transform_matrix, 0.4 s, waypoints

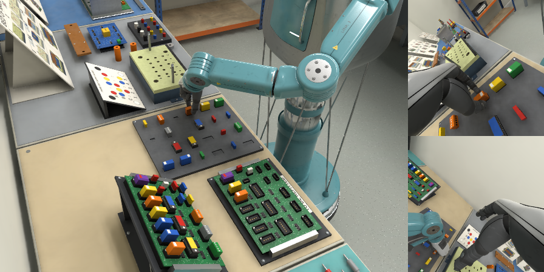R 467 69 393, 0 0 -100, 100 0 0, 96, tips 15 -12 123, 21 106 124, 4 106 125. L 486 54 26, 0 0 -100, 0 100 0, 10, tips 15 -29 124, 15 -65 125, 7 -43 74. Base. Camera 868 944 780, -32 -67 -67, -91 42 1
right matrix: 0.001 1.000 0.000 0.467 1.000 -0.001 0.000 0.069 0.000 0.000 -1.000 0.393; gripper: 0.096; thumb: 0.015 -0.012 0.123; index: 0.021 0.106 0.124; middle: 0.004 0.106 0.125
left matrix: -1.000 0.000 0.001 0.486 0.000 1.000 0.004 0.054 -0.001 0.004 -1.000 0.026; gripper: 0.010; thumb: 0.015 -0.029 0.124; index: 0.015 -0.065 0.125; middle: 0.007 -0.043 0.074
base: 0.000 0.000 0.000

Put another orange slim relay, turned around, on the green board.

right matrix: 0.001 1.000 0.000 0.467 1.000 -0.001 0.000 0.070 0.000 0.000 -1.000 0.393
left matrix: -1.000 0.000 0.001 0.486 0.000 1.000 0.005 0.054 -0.001 0.005 -1.000 0.024; gripper: 0.004; thumb: 0.015 -0.034 0.124; index: 0.015 -0.062 0.125; middle: 0.006 -0.043 0.074
